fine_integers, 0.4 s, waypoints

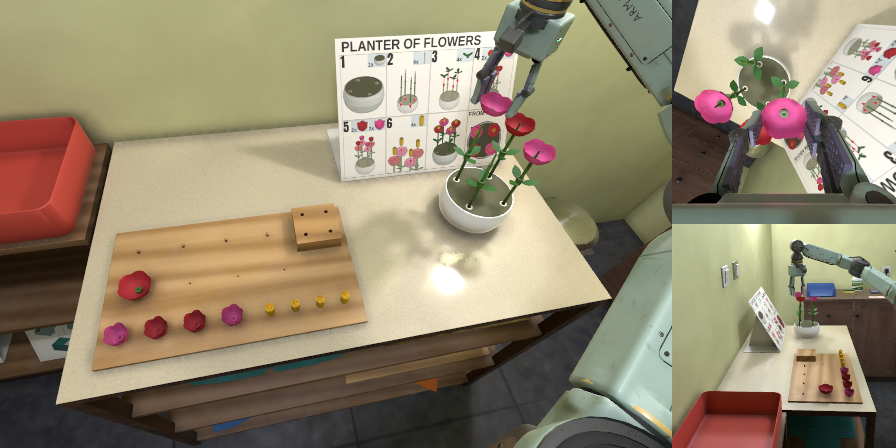R 813 -35 264, 0 0 -100, 61 79 0, 51. Base. Camera 229 197 629, 59 3 -81, 13 -99 6
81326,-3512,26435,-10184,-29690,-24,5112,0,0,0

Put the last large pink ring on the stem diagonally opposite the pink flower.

79950,-2453,25331,-10195,-29688,-26,4537,-2,-1,1
